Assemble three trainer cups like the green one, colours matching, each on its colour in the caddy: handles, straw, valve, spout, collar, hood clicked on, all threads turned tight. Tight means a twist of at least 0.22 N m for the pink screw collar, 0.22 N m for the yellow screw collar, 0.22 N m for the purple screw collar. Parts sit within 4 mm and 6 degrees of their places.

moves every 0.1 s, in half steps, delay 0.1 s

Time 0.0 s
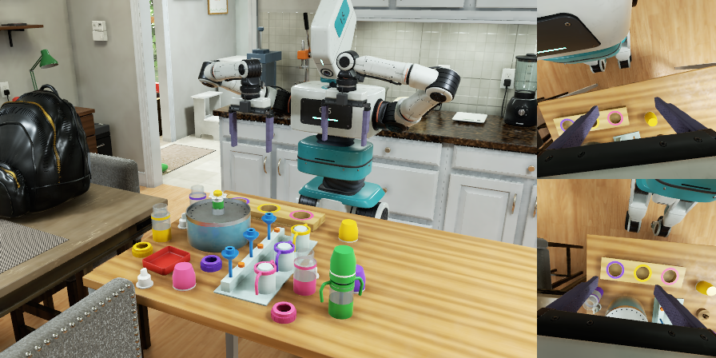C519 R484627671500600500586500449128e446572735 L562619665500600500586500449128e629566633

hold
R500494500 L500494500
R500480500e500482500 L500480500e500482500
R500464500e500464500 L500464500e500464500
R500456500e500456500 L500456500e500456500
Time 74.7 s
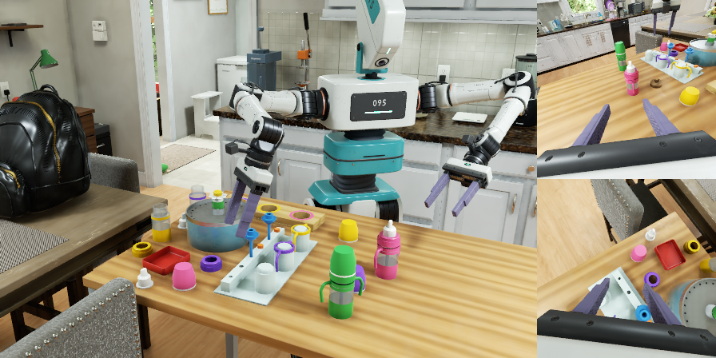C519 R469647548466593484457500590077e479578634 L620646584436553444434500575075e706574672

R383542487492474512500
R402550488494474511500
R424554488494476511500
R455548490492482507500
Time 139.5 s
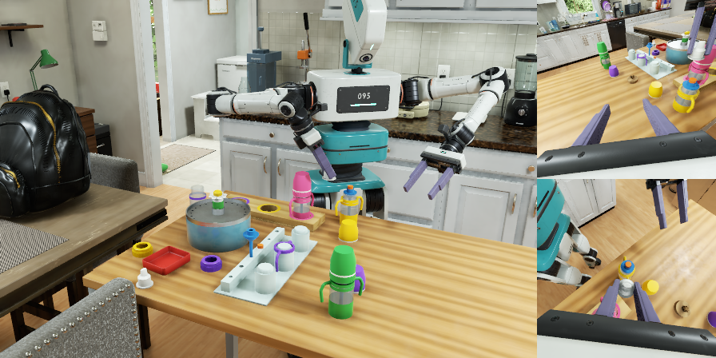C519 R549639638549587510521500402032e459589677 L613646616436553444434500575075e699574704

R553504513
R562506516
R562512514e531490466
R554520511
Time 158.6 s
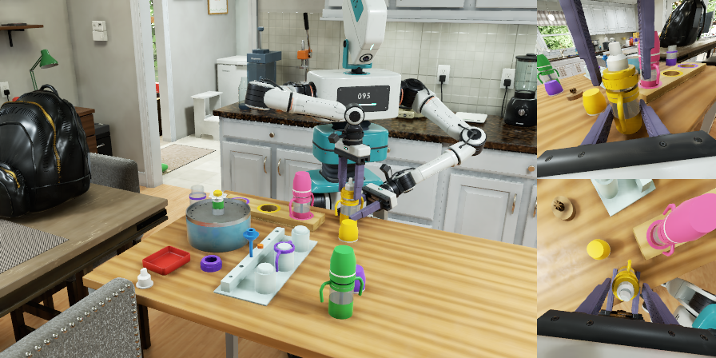C519 R566658643500600500442500581072e492578652 L561675640416527453451500587056e683627695

R500500500500396500500
R500500500500394500500
R500500500500394500500
R499500498500394500500
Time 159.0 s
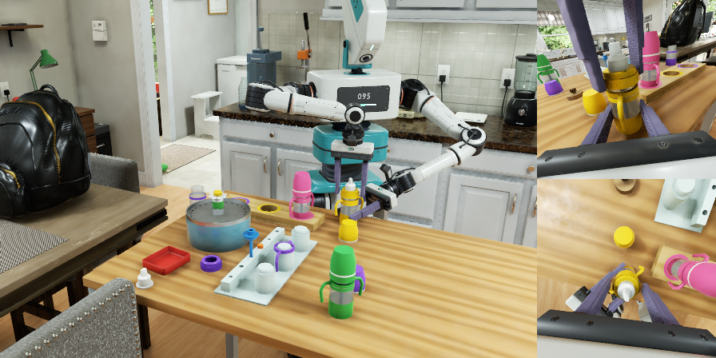C519 R566658643500600500401500515072e492580652 L561675640416527453451500587056e683627695

R500500500500394500500e500502500
R500500500500394500500
R500500500500394500500
R500500500500394500500
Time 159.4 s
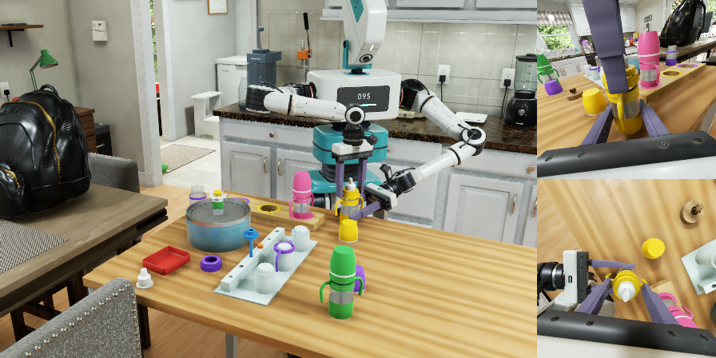C519 R566658642500600500421500439072e492581652 L561675640416527453451500587056e683627695

R500500500500394500500e502500499
R500500500500394500500
R500500500500394500500
R498500501500394500500
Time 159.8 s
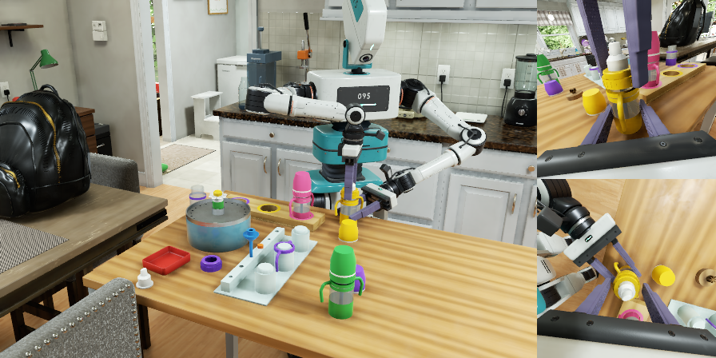C519 R566658642500600500490500400072e492582652 L561675640416527453451500587056e683627695

R500500500500394500500
R500500500500396500500
R500500500501396502500e502498499
R500500500501394502500
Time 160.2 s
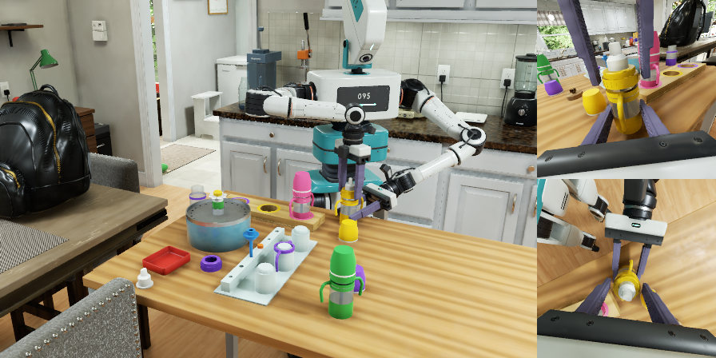C519 R566658642500600500565500424072e492583652 L561675640416527453451500587056e683627695

R502500499500394500500
R500500500500394500500
R500500500500394500500
R500500500500398500500e500502500
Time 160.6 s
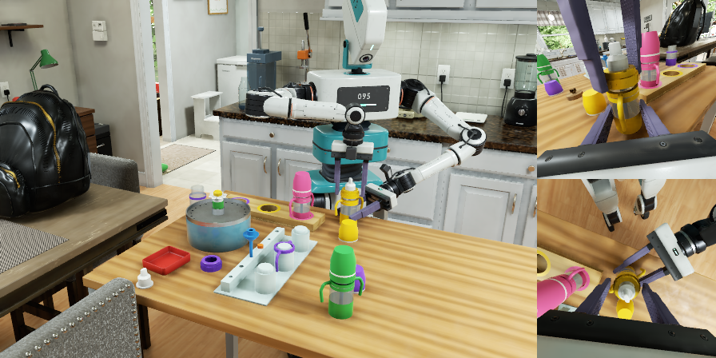C519 R566658642500600500599500485072e491584652 L561675640416527453451500587056e683627695

R500500500500416500500
R500500500500440500500
R500500500500468500500
R500500500500488500479
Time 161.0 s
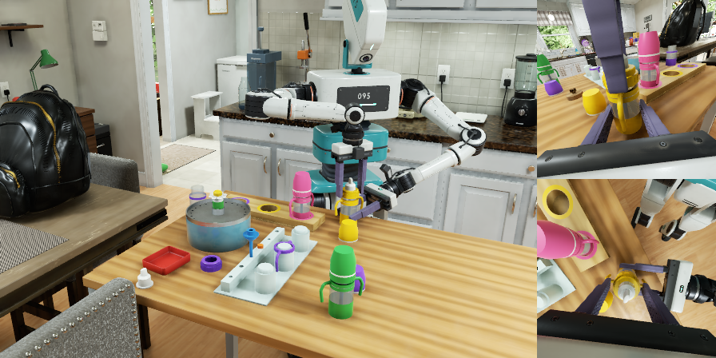C519 R566658642500600500587500549072e491585652 L561675640416527453451500587056e683627695

hold
hold
R500500500501500502500
hold
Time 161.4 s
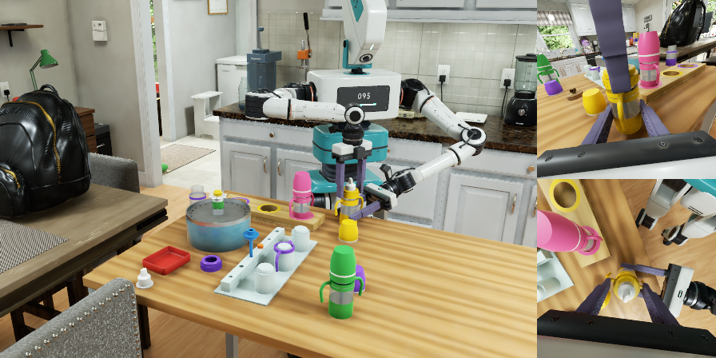C519 R566658642500600500586500551061e491585652 L561675640416527453451500587056e683627695

hold
hold
hold
R500500500500520500500
R500500500500546500500
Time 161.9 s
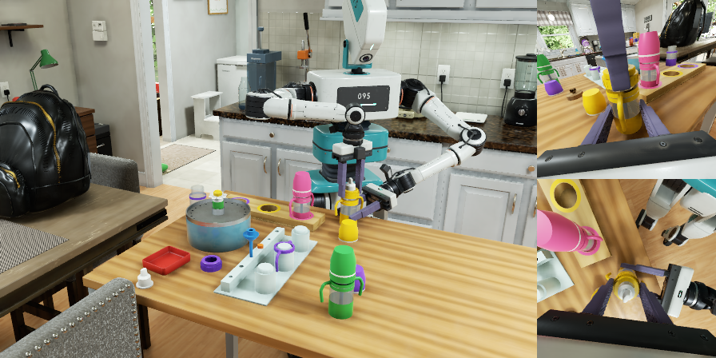C519 R566658642500600500586500552058e491585651 L561675640416527453451500587056e683627695

R500500500500572500500e498494501
R500500500500590500500
R500500500500598500500
R500500500500600500500e503490501
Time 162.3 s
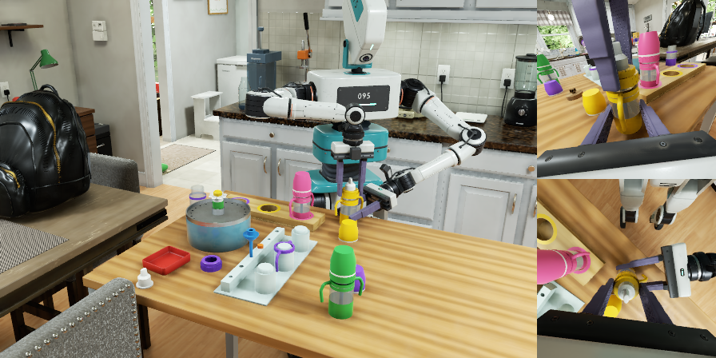C519 R566658642500600500600500494058e492585652 L561675640416527453452500587056e682627695

R500500500500600500500
R500500500500600500500
R500500500500602500500
R498500501500602500500
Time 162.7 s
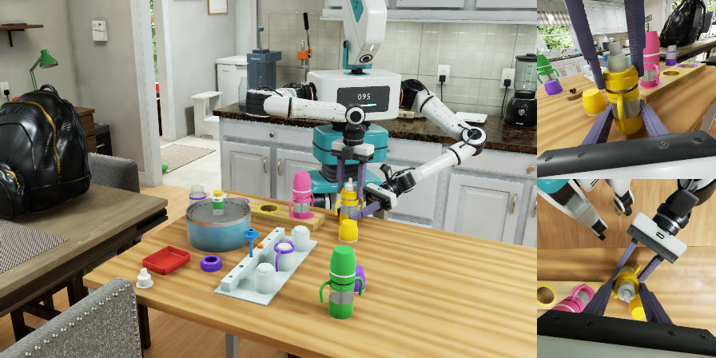C519 R566658642500600500574500433058e492583652 L561675640416527453452500587056e683627695

R498500501500600500500
R500500500500600500500e498492501
R500500500500600500500
R500500500500600500500
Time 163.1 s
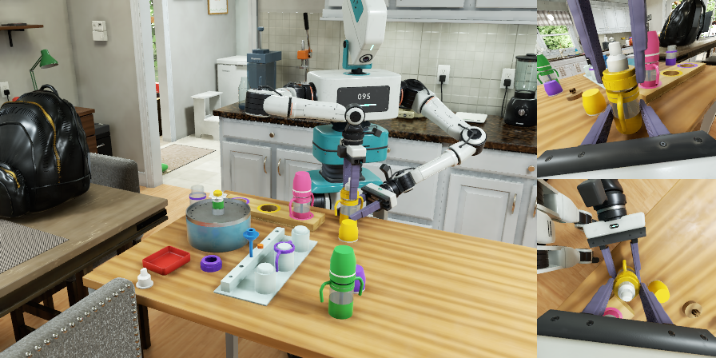C519 R566658642500600500506500400058e492583652 L561675640416528454452500588056e682626695

R500500500500600500500
R500500500500600500500e503490501
R500500500500600500500
R500500500500600500500
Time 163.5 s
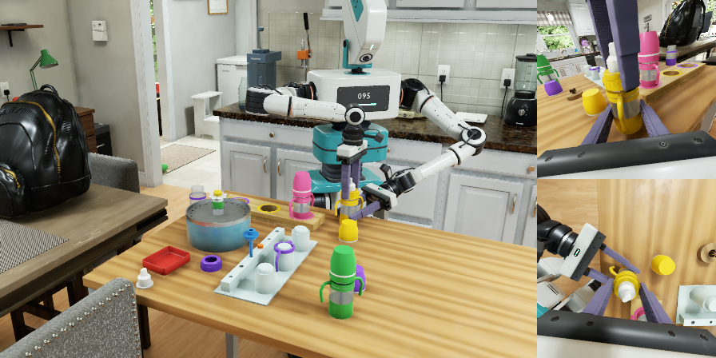C519 R566658642500600500429501430058e492581652 L561675640416527453452500587056e683627695

R498500501500602500500
R500500500500602500500e503490501
R500500500500600500500
R500500500501600502500
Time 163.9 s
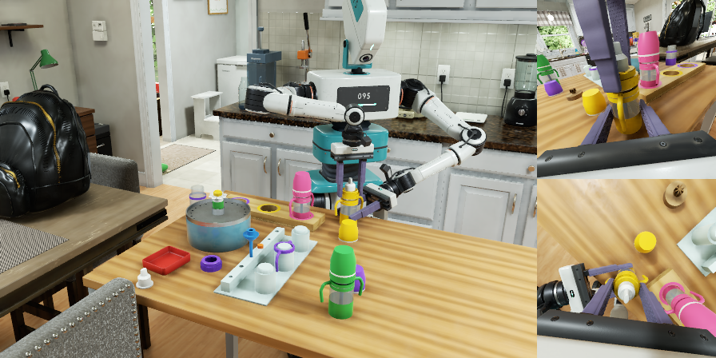C519 R566658642501600500400501500058e492580652 L561675640416527453452500587056e683627695

R500500500500600500500
R500500500500598500500
R500500500500586500500e503488501
R500500500500572500500
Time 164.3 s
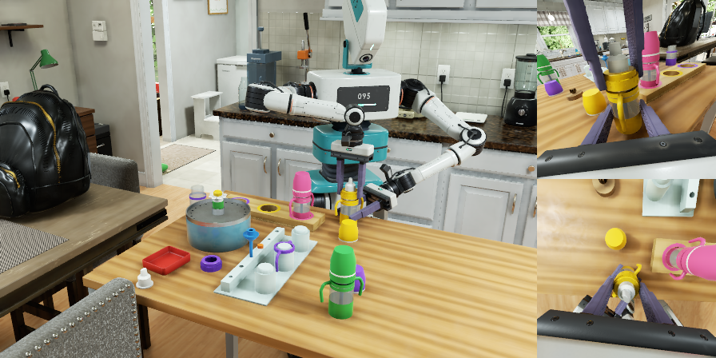C519 R566658642501600500426500568058e492578652 L561675640416527453452500587056e683627695

R500500500500556500490
R500500500500544500500
R502500499500534500500
R502500499500528500500
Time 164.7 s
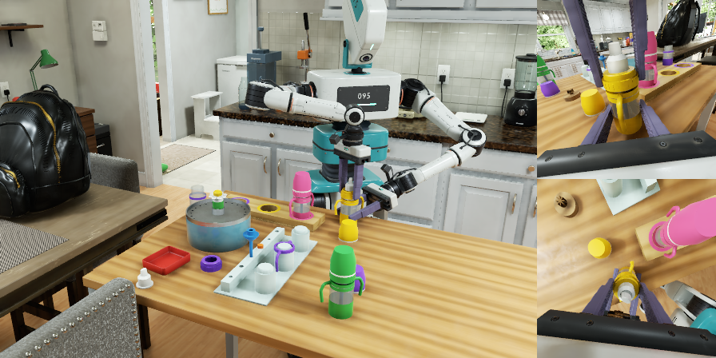C519 R565658643500600500453500588059e492578652 L561675640414528457455500589057e683628697

hold
R501500497499514498500
hold
hold
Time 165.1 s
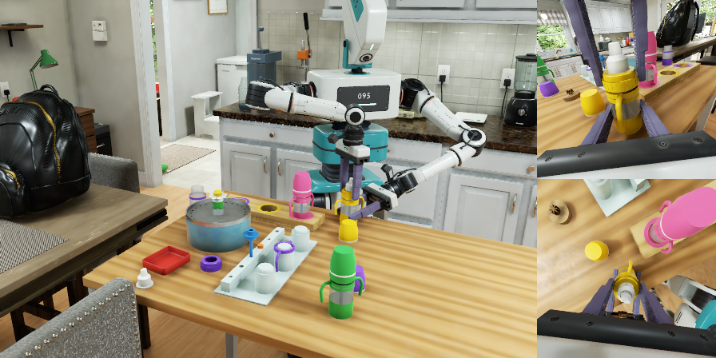C519 R566658643500600500459500591058e492578652 L561675640414528457455500589056e683628697

hold
hold
R499500498500510500515 L500500496498490501519
hold
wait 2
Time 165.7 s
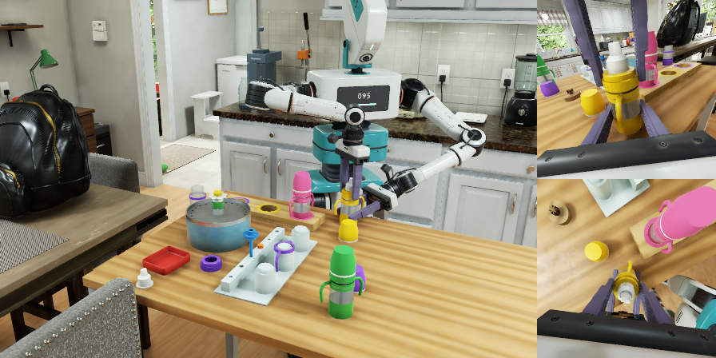C519 R566658642500600500460500591058e492578652 L561675640415528456454500589062e683628696

R501500502 L500502500500496500500
hold
hold
R500500500
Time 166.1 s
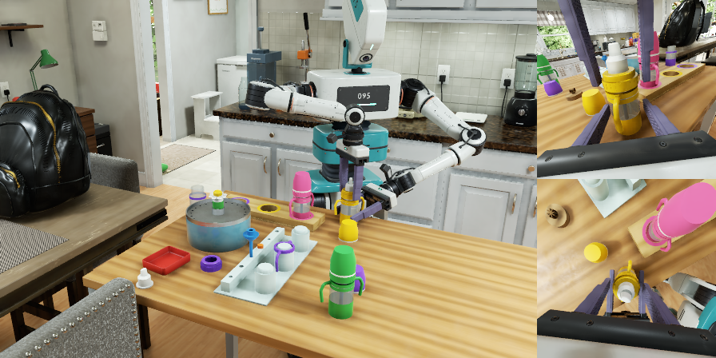C519 R566658642500600500463500593073e492577652 L561675640416527453452500587075e682627695

hold
hold
R500482500 L516500507
R500460500 L532498515
R500440500 L549494525
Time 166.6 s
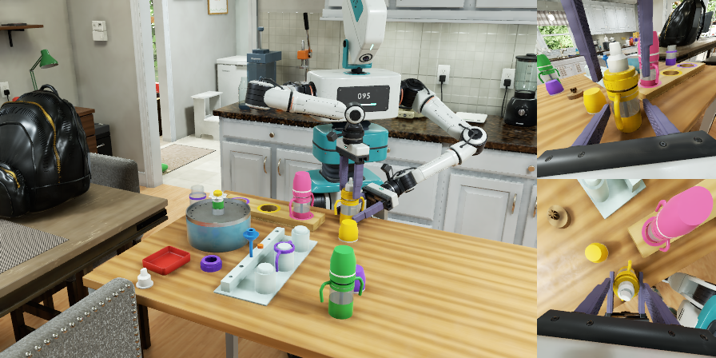C519 R566656642500600500463500593073e492577652 L564675641416528453451500587075e684627696

R499430498500498500504 L560490532
R501434491500496496500 L566484529503500497500
R497452477503492492500 L568472524503500492500
R492480443507484486500 L570450519506500487500
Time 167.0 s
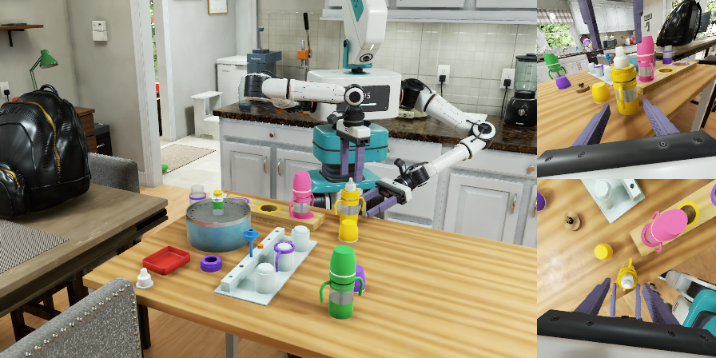C519 R566640640503600501460501592077e490572655 L579671648417531453451500587075e698620707

R488506412510480483500 L575430515509500485500
R485538405511478480500 L578420507510500483500
R488564412510478481500 L578418505510502483500
R491582430507484486500 L573426505508502484500
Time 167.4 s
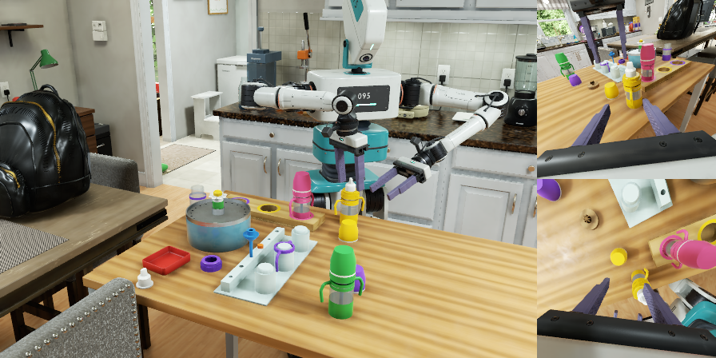C519 R563647621517598511445499584077e488581653 L596655650421543456451500587075e707589712

R495590455504488490500e514544488 L569440505509500485500
R497574477501492493500 L557462503508500488500
R499550492 L539486501505500491500
R501524497 L522498500502500495500
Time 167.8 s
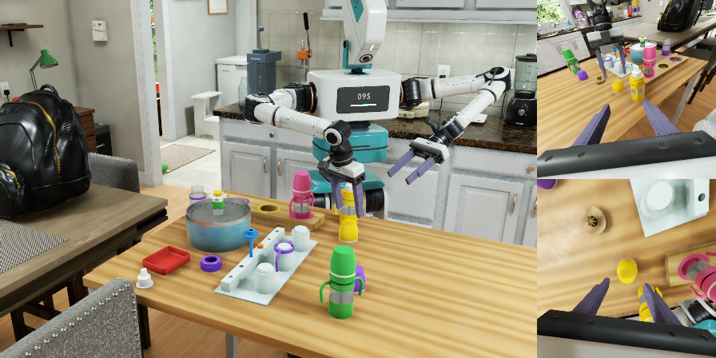C519 R562663614521596516440500580077e491589652 L608646651426552458451500587075e709575722

R502508499
R501502502500500500500
hold
R500500500
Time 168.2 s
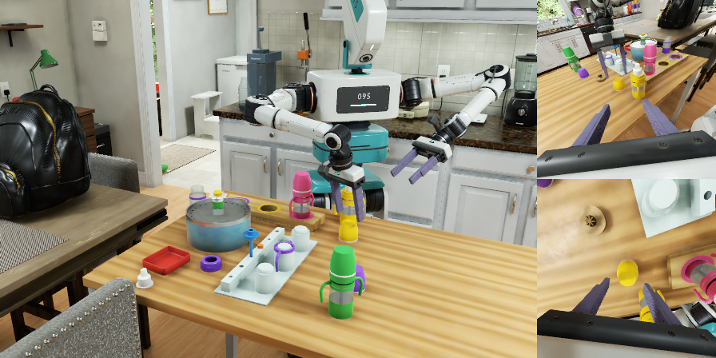C519 R562664614521597516440500580077e491589652 L609646651426553458451500587075e709575723

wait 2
R500522500
R500548500
R501566502
R503570501
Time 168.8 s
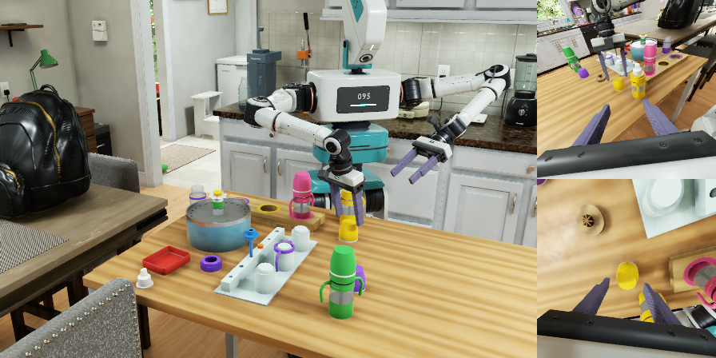C519 R562671614521597516440500580077e491593651 L609646651426553458451500587075e709575722

R500556500
R499534498498500501500
R500516500
hold
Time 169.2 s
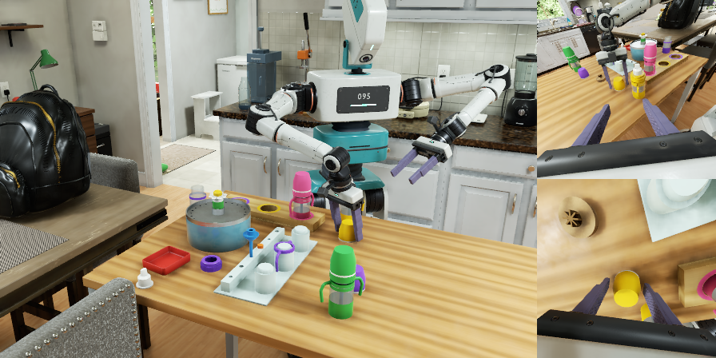C519 R562681614521597515440500580077e493597651 L609646651426553458451500587075e709575722

hold
R499500498500500500474
hold
hold
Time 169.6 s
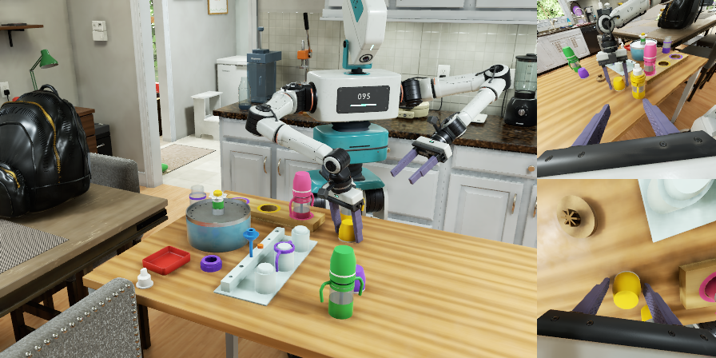C519 R562682614521597515440500580077e493597651 L609646651426553459451500587075e709575722

hold
hold
hold
hold
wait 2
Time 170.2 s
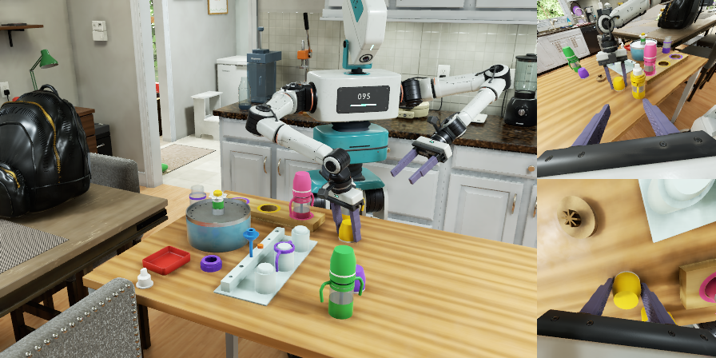C519 R562682614521597515440500580060e493597651 L609646651426553459451500587075e709575722

hold
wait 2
R501480502
R501456502500498500500
R500422504501494502500
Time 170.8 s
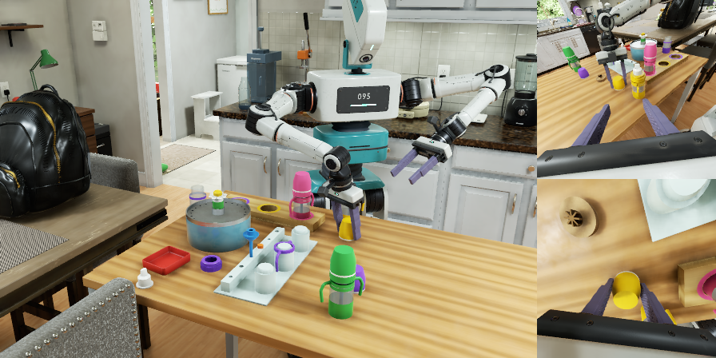C519 R562677615521597515440501580059e492595651 L609646651426553459451500587075e709575722

R501394513503490501500
R504380526502484499500
R506380541500478500500e494444507
R507390560501470502500e497446508
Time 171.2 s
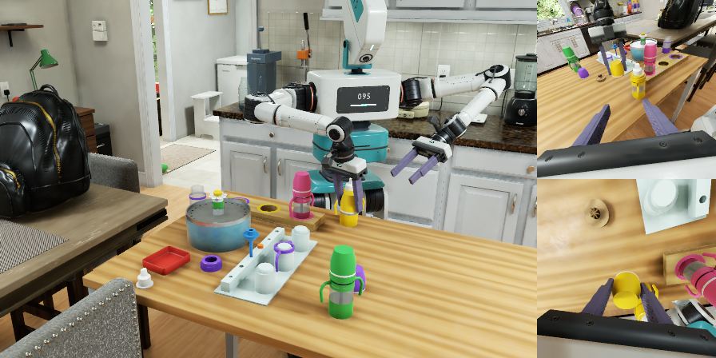C519 R563652620518597517431500572059e490584652 L609646651426553459451500587075e709575722

R512404577503464501500e496454510
R513434590502460499500e495470509
R512464588502460499500
R508492563503466501500
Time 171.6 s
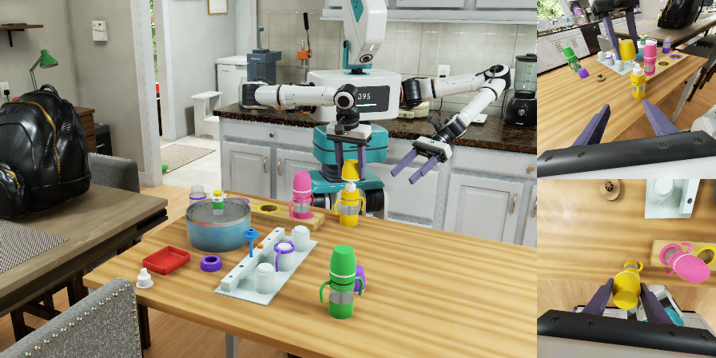C519 R565636638512597521413500549059e489577654 L609646651426553459451500587075e709575722

R505506535503476501500
R504508516502488499500
R502504504
hold
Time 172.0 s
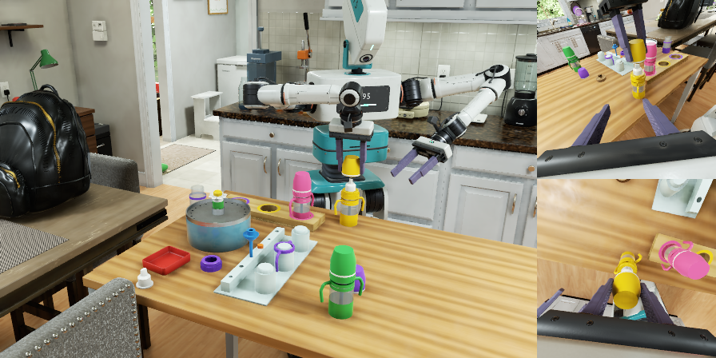C519 R566637643510597524408500539059e490577654 L609646651426553459451500587075e709575722

hold
hold
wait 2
R500516500
R500532500
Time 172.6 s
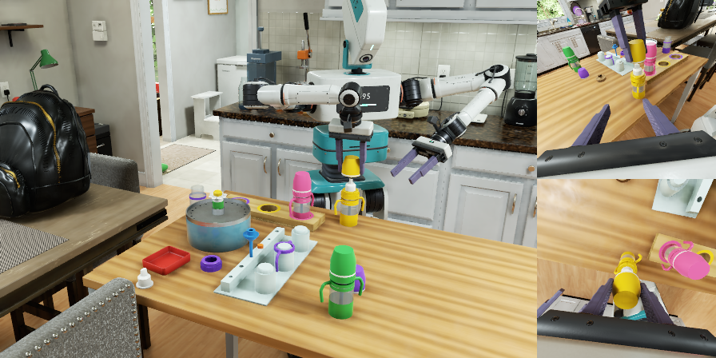C519 R566638643510597523408500539059e489577654 L609646651426553458451500587075e709575722

R500546500
R502552499
R500546500
R500534500
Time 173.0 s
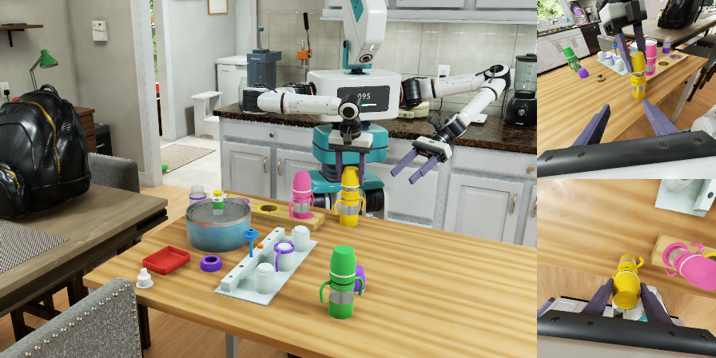C519 R566649643510597524408500539059e489583653 L609646651426553459451500587075e709575722

R499524498
R500518500
hold
hold
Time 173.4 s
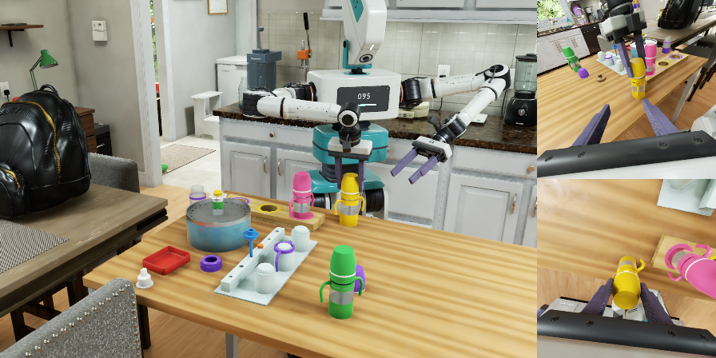C519 R566653643510597524408500539059e489584653 L609646651426553458451500587075e709575722

R500502500
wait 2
R500508500
R500514500
R500520500
R501526502
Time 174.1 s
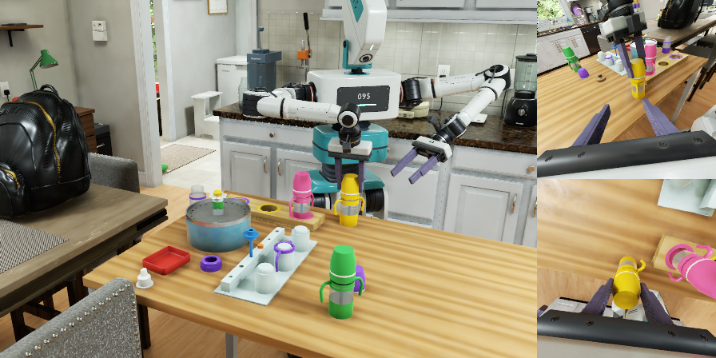C519 R566653643510597523408500539059e489585653 L609646652426553458451500587075e709575722

R501528502
R501534502
R501536502
R501540502
hold
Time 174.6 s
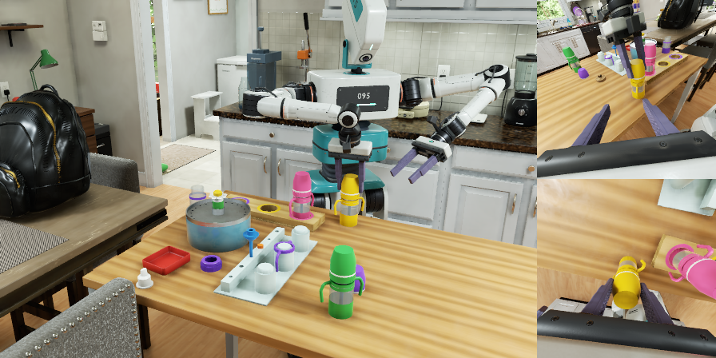C519 R566653643510597523408500539059e489585653 L609646652426553458451501587075e709575722

R501538502
R501532502
R500524500
R500516500
R500510500
R500508500
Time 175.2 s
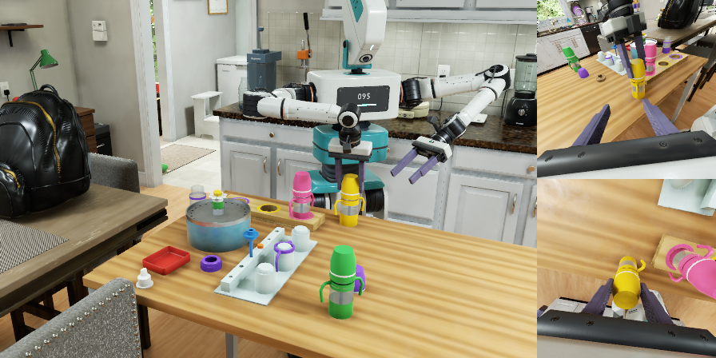C519 R566653643510597523408500539059e489585653 L609646651426553458451500587075e709575722

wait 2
R500488500
R499468507
R491454532500494500500
R482452561500488500500
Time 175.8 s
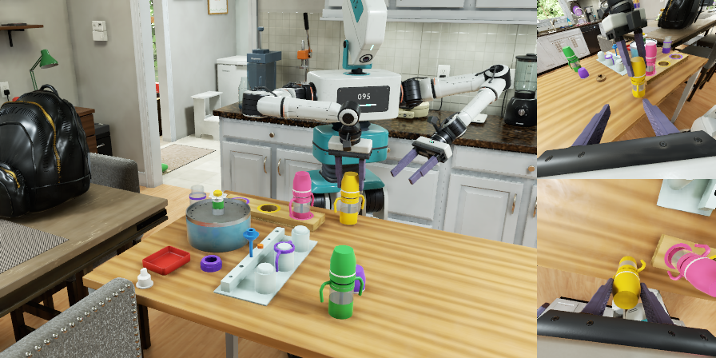C519 R566649644510597523408500539059e488582654 L609646651426553459451500587075e709575723

R466458587500484500500e459478525
R451464604502482499500e445482535
R434472604503482501500e434490544
R418478596503482501500
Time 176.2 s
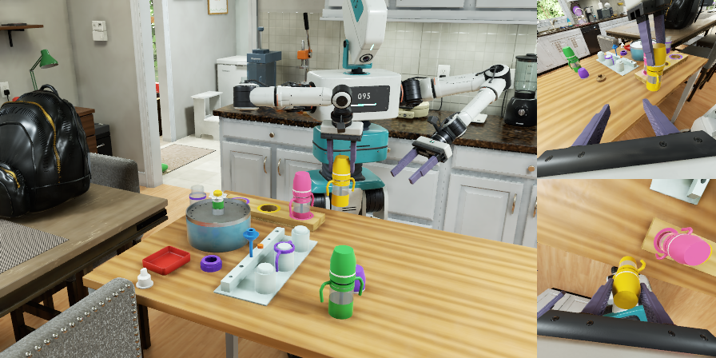C519 R557640664507597524404501527059e476579661 L609646651426553459451500587075e709575722

R401484575503478501500
R385488553503478501500
R376494520503478501500
R375498490503478501500
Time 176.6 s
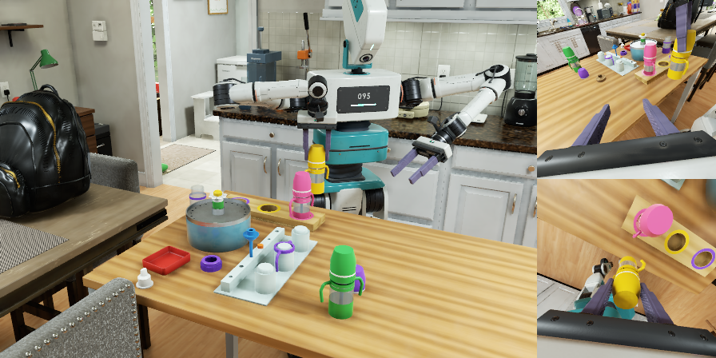C519 R538637678504597524401501514059e462582674 L609646651426553459451500587075e709575723

R379502463501478502500
R386508443501480502500
R401512437501484502500
R421512437499486503500
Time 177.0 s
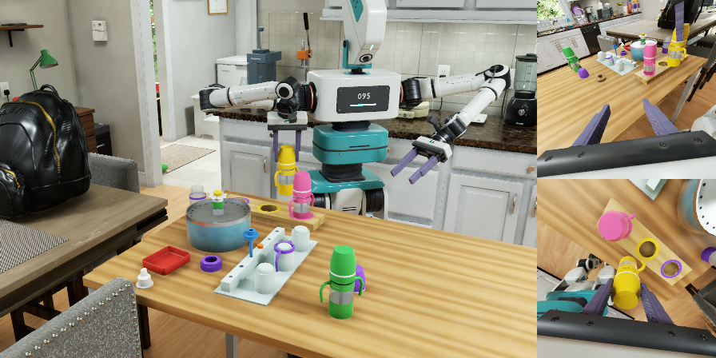C519 R509638670500597526400501497059e449590695 L609646651426553458451500587075e709575722

R446512453499488503500
R469512472499490503500
R486508486
hold
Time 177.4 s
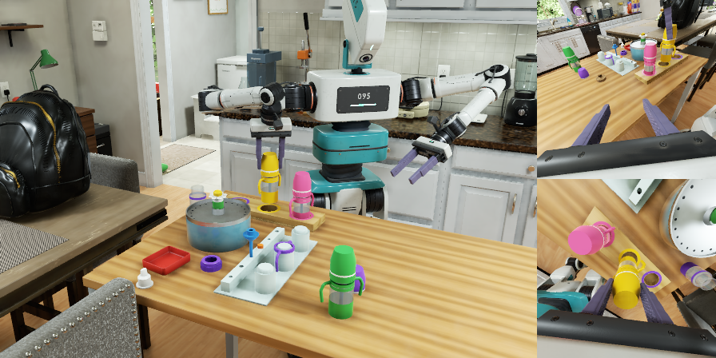C519 R499641661497597525401500488059e449591696 L609646651426553458451500587075e709575722

R499500498
hold
hold
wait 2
R503514497
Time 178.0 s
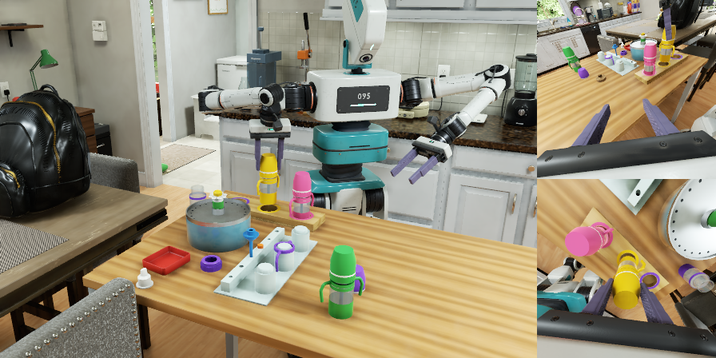C519 R499641661497597525401500488059e449591696 L609646651426553459451500587075e709575722

R504526494502500499500
R503528497
R501528497
R500528500
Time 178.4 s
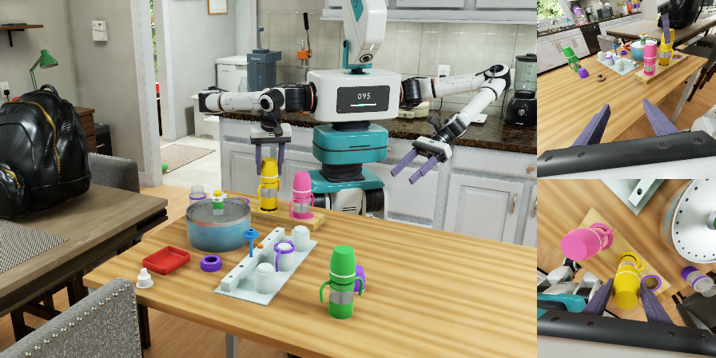C519 R500646660497596526401500488059e449591695 L609646651426553459451500587075e709575722

R501526502
R500520500
R500516500
hold
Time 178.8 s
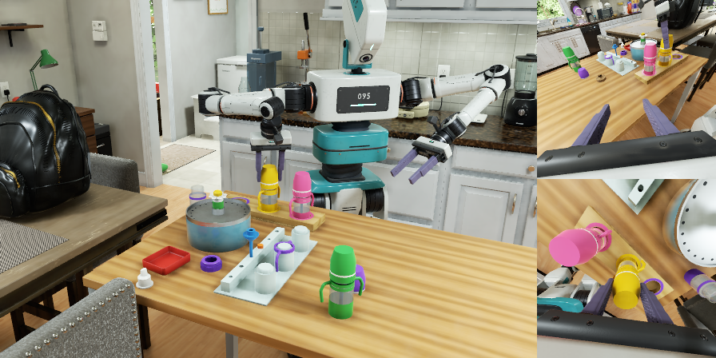C519 R500651660497596526401500488059e449592696 L609646651426553459451500587075e709575722

hold
hold
R500502500500500500515
hold
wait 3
